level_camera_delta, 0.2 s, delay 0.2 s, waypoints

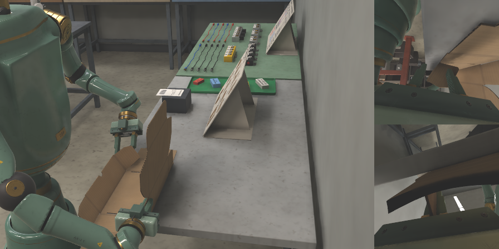R -144 747 982, 21 8 97, -98 -3 21, 3. L -257 764 1305, -4 60 -80, 97 -18 -19, 49. Base. Camera 805, -2 45 89, 100 4 0

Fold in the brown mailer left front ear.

R501500501499500499498 L506499491500500500507 B500500500
